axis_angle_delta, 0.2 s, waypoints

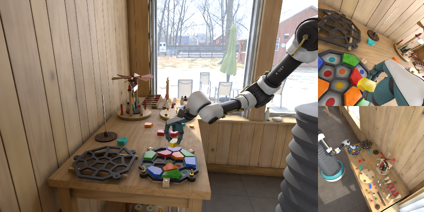R 345 -498 86, -1 -1 -100, 48 -88 1, 28, tips 15 24 125, 24 65 125, 7 69 125, -10 42 57, -22 42 51. Base. Camera 725 221 489, -38 -88 -29, -92 39 0

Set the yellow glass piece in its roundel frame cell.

position: 2.1 2.2 0.0; rotation: 0.05 -0.04 1.00 10.5; gripper: 1.4; thumb: 0.1 1.4 -0.3; index: -0.1 -0.7 -0.2; middle: -0.1 -0.6 -0.2; ring: 0.0 -0.1 0.0; little: 0.0 0.0 0.0
base: 0.0 0.0 0.0
